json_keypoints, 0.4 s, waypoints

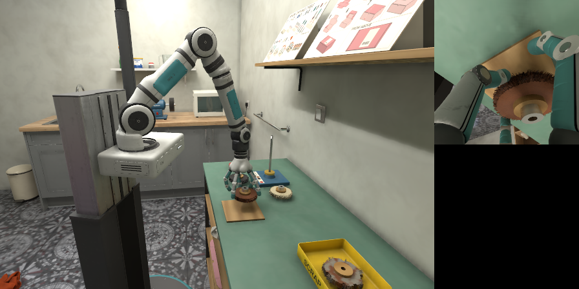R 424 218 890, 4 -9 -99, 36 -93 10, 114, tips 0 -5 144, 50 -16 146, 58 76 143, -57 74 144, -49 -15 146. Base. Camera 493 -767 1413, -17 94 -30, 98 18 0
{"arm": {"points": [419.6, 229.8, 1009.1, 400.1, 280.3, 882.8, 448.7, 156.7, 896.6], "thumb": [0.0, -4.9, 144.2], "index": [50.4, -16.1, 146.3], "middle": [58.4, 76.2, 143.1], "ring": [-56.7, 74.2, 143.6], "little": [-49.0, -15.0, 146.1]}, "base": [0.0, 0.0, 0.000]}

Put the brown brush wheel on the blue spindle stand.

{"arm": {"points": [436.3, 290.1, 1084.2, 404.4, 324.0, 958.7, 485.7, 238.7, 970.9], "thumb": [0.0, 2.7, 139.6], "index": [50.6, -16.9, 146.4], "middle": [50.3, 70.8, 147.1], "ring": [-48.7, 69.0, 146.7], "little": [-50.7, -16.0, 146.0]}}
